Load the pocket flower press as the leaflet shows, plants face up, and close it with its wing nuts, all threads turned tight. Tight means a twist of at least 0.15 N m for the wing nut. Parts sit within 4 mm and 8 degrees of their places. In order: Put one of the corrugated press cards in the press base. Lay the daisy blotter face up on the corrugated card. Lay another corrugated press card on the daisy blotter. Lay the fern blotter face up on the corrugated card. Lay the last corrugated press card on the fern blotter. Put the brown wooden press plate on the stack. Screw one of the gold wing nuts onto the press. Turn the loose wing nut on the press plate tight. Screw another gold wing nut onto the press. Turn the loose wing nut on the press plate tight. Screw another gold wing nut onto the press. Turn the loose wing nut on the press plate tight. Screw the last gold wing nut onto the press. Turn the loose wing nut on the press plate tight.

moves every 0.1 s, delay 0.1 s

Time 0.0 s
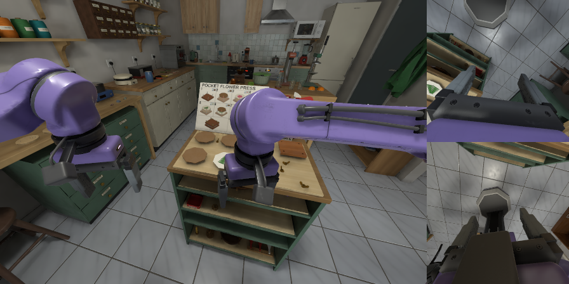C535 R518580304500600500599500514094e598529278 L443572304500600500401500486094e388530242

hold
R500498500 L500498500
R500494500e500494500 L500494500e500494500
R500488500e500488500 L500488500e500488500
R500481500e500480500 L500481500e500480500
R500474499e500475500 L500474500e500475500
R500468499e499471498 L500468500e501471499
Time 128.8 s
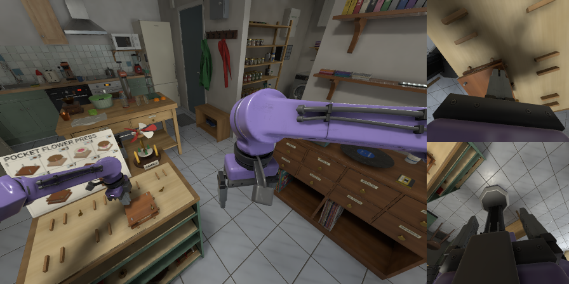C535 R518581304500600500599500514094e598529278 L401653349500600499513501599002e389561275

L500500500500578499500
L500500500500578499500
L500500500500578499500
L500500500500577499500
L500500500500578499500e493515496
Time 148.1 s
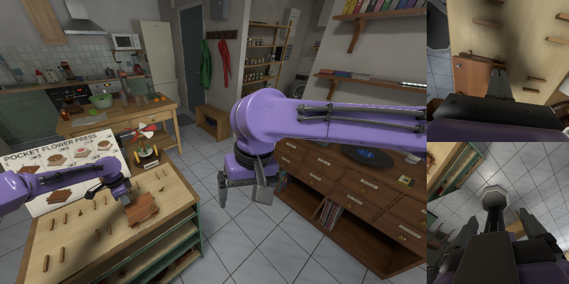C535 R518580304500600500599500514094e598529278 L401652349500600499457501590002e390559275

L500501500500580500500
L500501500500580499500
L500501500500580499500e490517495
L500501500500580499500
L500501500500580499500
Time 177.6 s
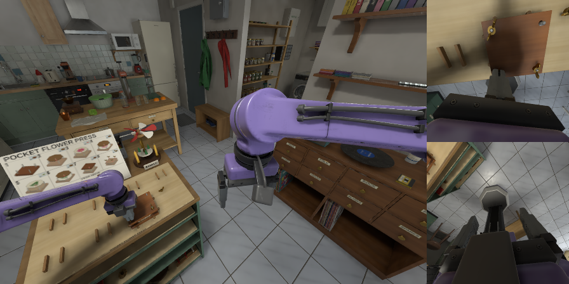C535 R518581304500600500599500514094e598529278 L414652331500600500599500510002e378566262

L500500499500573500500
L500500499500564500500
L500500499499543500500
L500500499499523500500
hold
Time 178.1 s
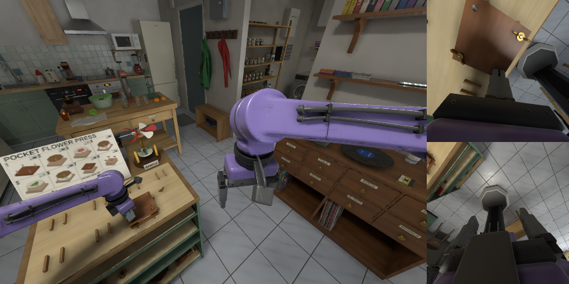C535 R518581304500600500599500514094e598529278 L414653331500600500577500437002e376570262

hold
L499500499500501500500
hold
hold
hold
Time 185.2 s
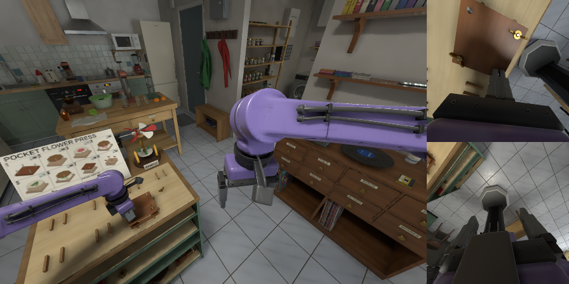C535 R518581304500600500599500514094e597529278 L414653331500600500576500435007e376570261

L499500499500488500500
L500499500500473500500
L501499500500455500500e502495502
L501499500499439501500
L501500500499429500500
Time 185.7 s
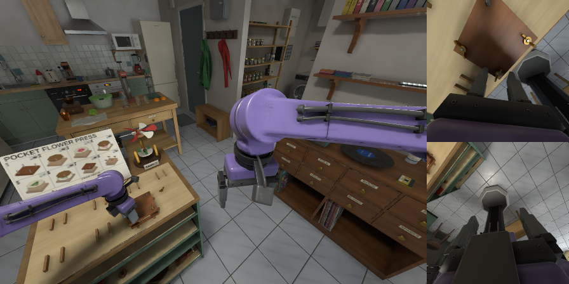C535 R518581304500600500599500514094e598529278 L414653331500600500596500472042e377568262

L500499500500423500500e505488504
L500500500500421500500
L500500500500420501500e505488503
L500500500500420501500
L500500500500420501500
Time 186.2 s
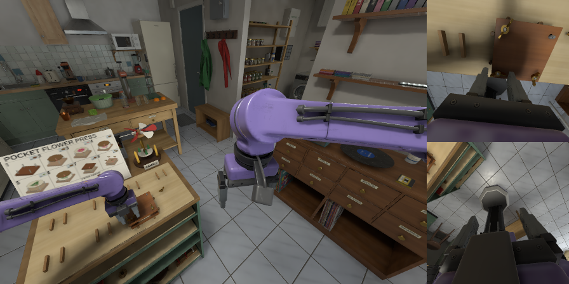C535 R518581304500600500599500514094e598529278 L414653331500600500569500572042e379563263

L500499500500420500500e509483505
L500499500500420500500
L500499500500433500460
L500500500500457500460e506492504
L500500500500480500469
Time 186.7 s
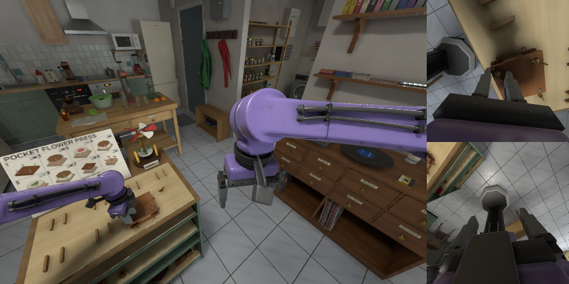C535 R518580304500600500599500514094e598529278 L414653331500600500482500598016e382557265

hold
L500500500500511500500
L500501500500535500500
L500501500500557500500e492514496
L500501500500570500500
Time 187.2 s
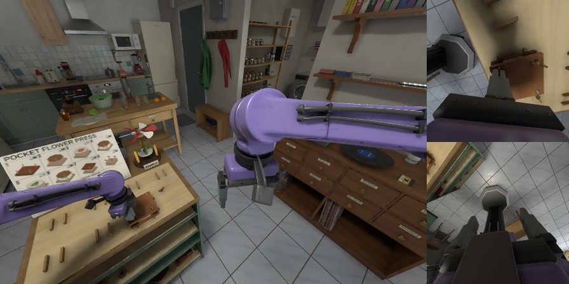C535 R518581304500600500599500514094e598529278 L414653331500600500492500600002e382557265

L499501500500566500500
L499501500500552500500
L500501500500534500500
hold
hold
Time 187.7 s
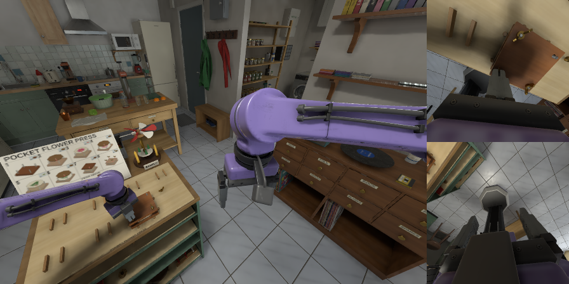C535 R518580304500600500599500514094e598529278 L414653331500600500564500577002e379562264

L500501500500502500500
hold
hold
L500501500500514500500e497507499
L500501500500529500500
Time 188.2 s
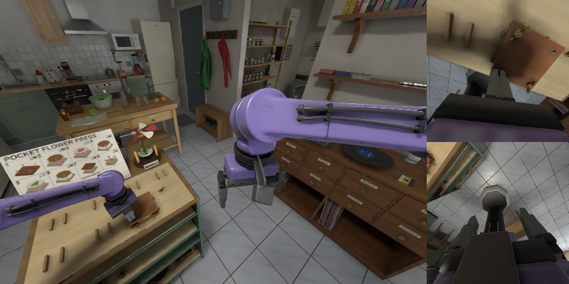C535 R518580304500600500599500514094e598529278 L414653331500600500567500574002e379562264

L500501500500541500500
L500501500500544499500
L500501501500539499500
L500501501500532500500
L500501501500521500500
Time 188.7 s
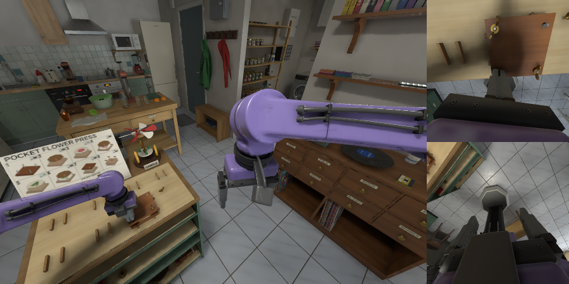C535 R518581304500600500599500514094e598529279 L414653331500600500596500529002e378566263

hold
hold
hold
hold
L500501500500501500514
hold
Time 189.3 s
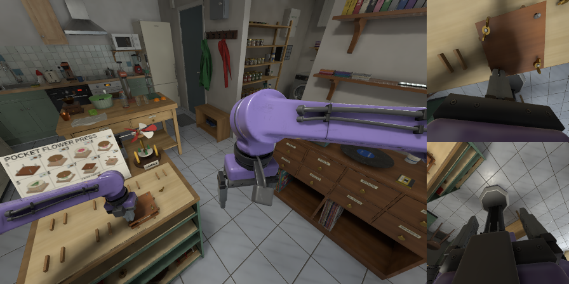C535 R518581304500600500599500514094e598529279 L414653331500600500598500520002e378566263

hold
hold
L500498500500499500500
L501491501500497500500
L502484505500493500500e501496500
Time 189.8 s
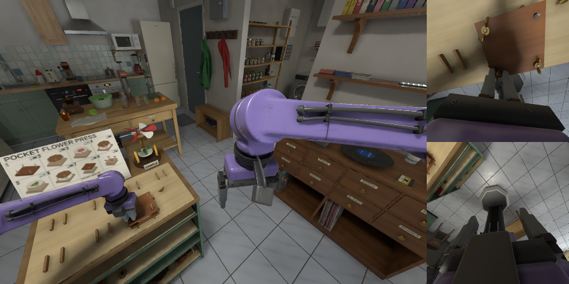C535 R518581304500600500599500514094e598529278 L414653331500600500598500520016e378566263

L505480513500482500500
L508480521500469500500
L511483529500456500500
L513486534500448500500
L514489537500444500500e530488530
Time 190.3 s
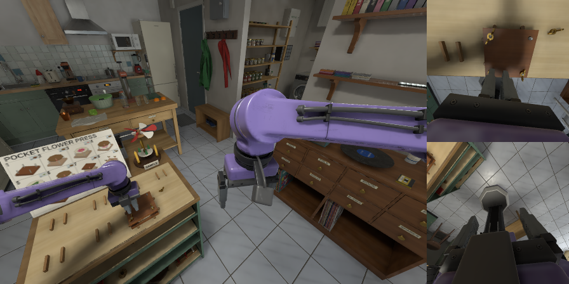C535 R518581304500600500599500514094e598529278 L417645340500600500580500560016e384561269

L515493538500442500500e533492531
L515499538500441500500e535496531
L515503538500441500500e537500531
L515507539500441500500
L515511538500442501503
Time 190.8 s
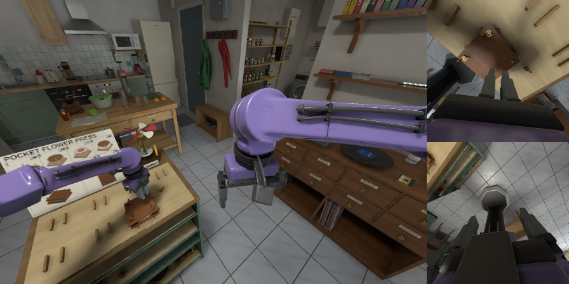C535 R518580304500600500599500514094e598529278 L422644354500600499519501598016e395559279

L515516538501443501500
L514520537501443501500
L513524536501445500500
L513527533501449500500
L511525527501458500500
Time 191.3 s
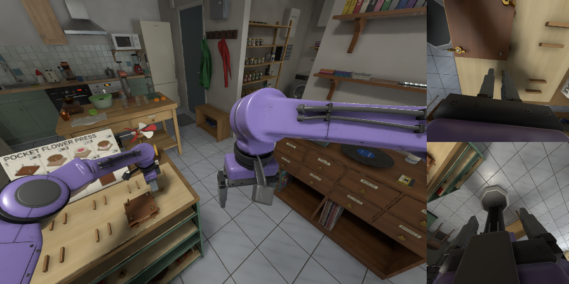C535 R518580304500600500599500514094e598529278 L428653370500600499437501578019e416568293

L508521520500469500500
L505514513501480500500
L502509507500488500500
hold
hold
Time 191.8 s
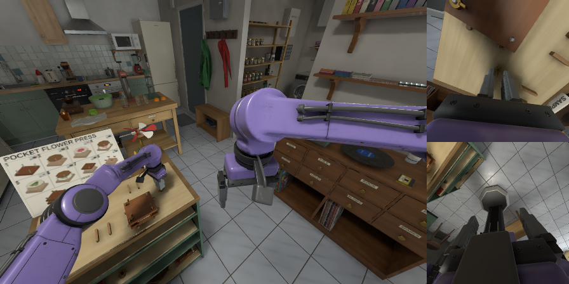C535 R518580304500600500599500514094e598529278 L430658376501600499417501556019e424578296

hold
hold
L499505500500501501500
L498509499500503501500
L498514498
L499514499
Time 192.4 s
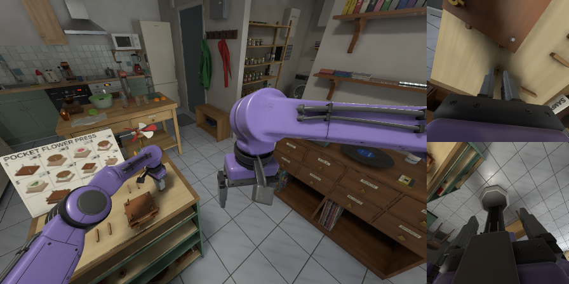C535 R518580304500600500599500514094e598529278 L430660376500600499417500556019e425581296

L500512499
L500508500
hold
hold
hold
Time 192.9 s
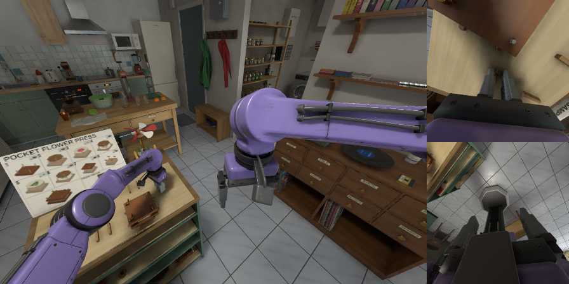C535 R518580304500600500599500514094e598529278 L430664375500600499418500557019e426583296

L500500500500500500481
hold
hold
hold
hold
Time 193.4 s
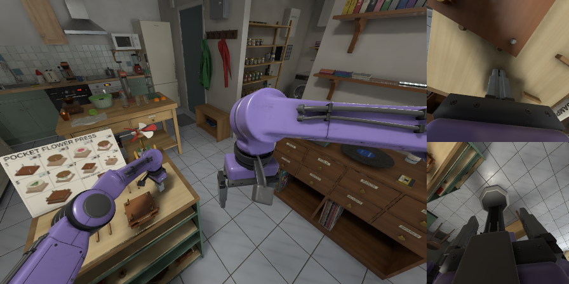C535 R518580304500600500599500514094e598529278 L430664375500600499418500557002e426583296

hold
L498491498501493500500
L496481495501484500500
L492469491501471500500e478461495
L490463487500460500500e479457492
L488463484500451500500e479457490
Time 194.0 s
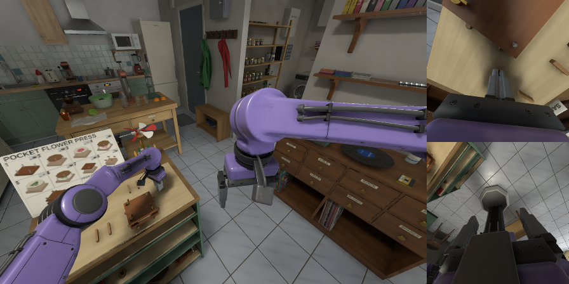C535 R518580304500600500599500514094e598529278 L428658374499600500408499539002e420572295

L486467482499445500500
L485475481499442500500
L484481481500440500500
L485487481500441500500
L485489482500443500500
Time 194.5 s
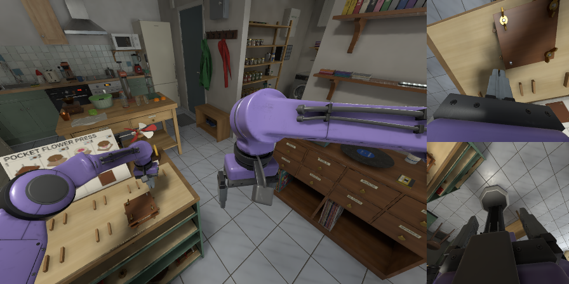C535 R518581304500600500599500514094e598529278 L423647367499600500407499464002e416557290

L488492485500453500500
L490494489500465500500
L494497493500478500500
L496498496500487500500
hold
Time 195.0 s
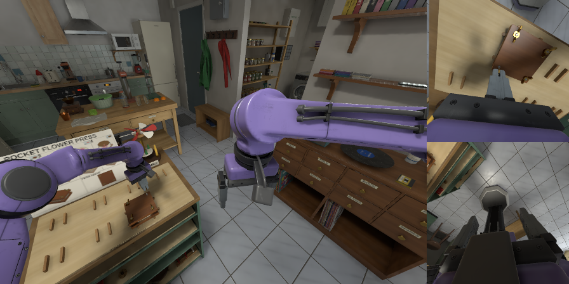C535 R518581304500600500599500514094e598529278 L419644362499600500438500421002e416551287

hold
L500499500500499500500
hold
hold
L500500500
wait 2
L501505499
L502509499
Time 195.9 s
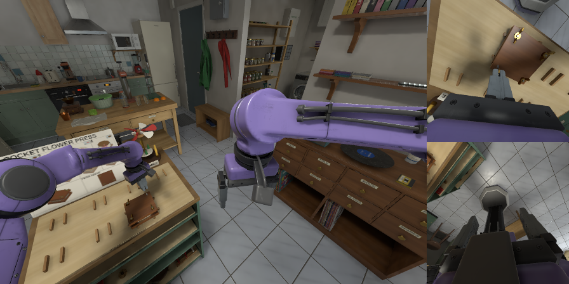C535 R518581304500600500599500514094e598529278 L418644362499600500443500418002e416550287

L502514499
L501516500
L500516500e497511504
L500513500
L500510500
